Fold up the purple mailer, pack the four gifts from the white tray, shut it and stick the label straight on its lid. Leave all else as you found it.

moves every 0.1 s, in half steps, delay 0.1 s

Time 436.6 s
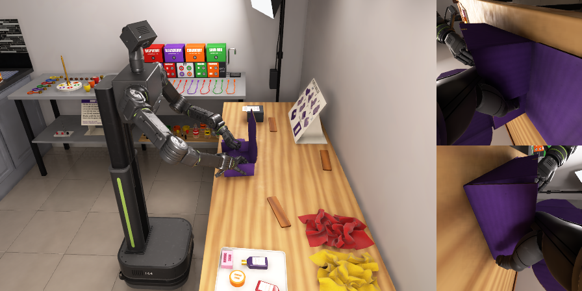C530 R526748610570571507497493600029t512518605i517560605m503560605r490561602l476562592e448677545 L520748670578562508501486599000t515466604i520456605m504457605r490459602l477460591e431707735

R493490502 Lt502475488i495515492
hold
hold
Li498513494
hold
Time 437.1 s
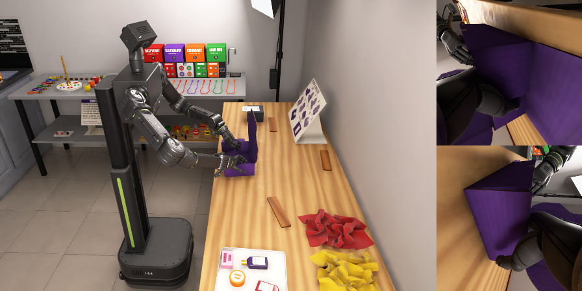C530 R524746610573568509495492600029t512518605i517560605m503560605r490561602l476562592e446678544 L520748670578562508501486599000t515467605i518456605m504457605r490459602l477460591e431707735

R490488500 L500500500497498500500t501487496i500506498m500502499r500501499
R476470498 L500498500493496502500t500501500i501501500m500501500r500499500
R461452497 L500496500487494503500t500502500i502500500m500499500l500499500
R453440498501502498500 L502494501483494505500t500502500i501499500m500498500r500498500l500498500
R455442502504510501500t500495500i500505500m500505500r500504500l501505500 L501490498483492505500t500502499i501498499m500497499r500497500l500497500
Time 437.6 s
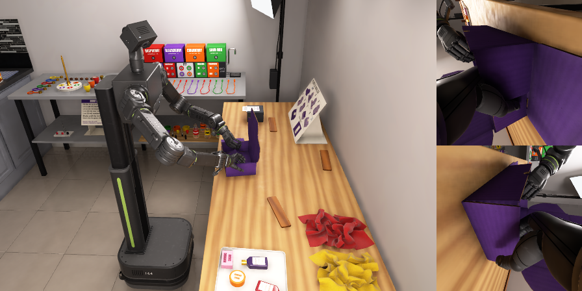C530 R521742610573567509495492600029t512518605i517560605m503560605r490561602l476562592e445674541 L521748670577563508499489599000t515468605i517455606m504457606r490458602l477460591e431707735

R465454508507520503500t500490500i500510500m500510500r500510500l501510500 L501488498483492505500t500502500i501497500m500497500r500497500l499496500
R477468512511528506500 L488478498486494504500t499508500i500492500m500490500r500492500l499487501
R486480514512534507500 L470460499490496502500t498512500i500486500m500486500r500488500l500485501
R493486515512536507500 L450442498m500487500l500485501
R495486516513538506500 L437428498i500492500r500489501
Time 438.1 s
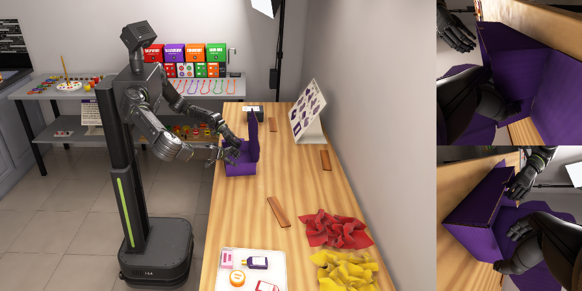C530 R515734610573569503507488599047t512510605i517569605m503569606r490570602l477572592e444666536 L520746669575566505495499600011t515473605i518450605m504450605r490453601l476452592e429707736

R495486516513536506500 L441432506495494503500t499500500i500499500m500499500r500495501
R496488517513536506500 L456448519487484507500t499504500i500496500m500496500r499492501l500493499
R496488517512536507500 L478470531480474512500t500506500i500494500m500494500r500493500l501492499
R496490517512536507500e516512518 L496488540476466514500t500506500
R496488517512536507500e518510519 L505498545473464514500
